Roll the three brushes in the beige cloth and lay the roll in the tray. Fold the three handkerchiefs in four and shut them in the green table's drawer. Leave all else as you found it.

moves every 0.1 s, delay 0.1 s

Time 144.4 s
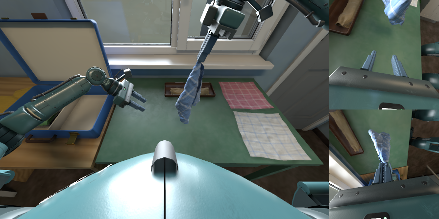C549 R530545340474597500499500400002e600521300 L480600342571570499499500400044e391569286 E500550

hold
hold
hold
hold
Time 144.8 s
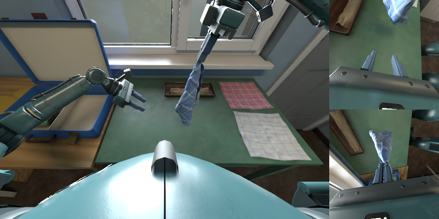C549 R530545340474597500499500400002e600521300 L480600342571570499499500400044e391569286 E500550

hold
hold
hold
hold
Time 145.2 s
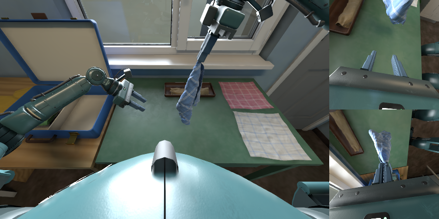C549 R530545340474597500499500400002e600521300 L480600342571570499499500400044e391569286 E500550

hold
hold
hold
hold
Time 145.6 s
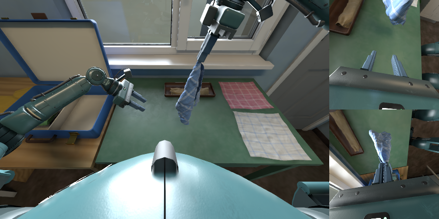C549 R530545340474597500499500400002e600521300 L480600342571570499499500400044e391569286 E500550

hold
hold
hold
hold
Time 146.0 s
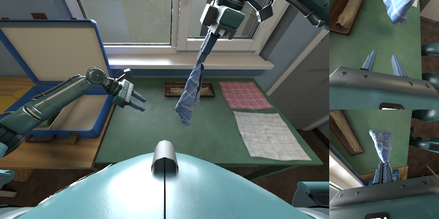C549 R530545340474597500499500400002e600521300 L480600342571570499499500400044e391569286 E500550

hold
hold
hold
hold
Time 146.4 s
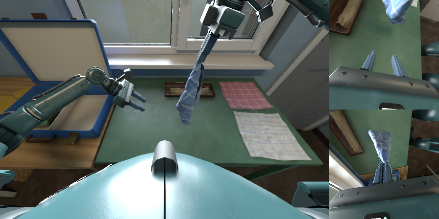C549 R530545340474597500499500400002e600521300 L480600342571570499499500400044e391569286 E500550

hold
hold
hold
hold
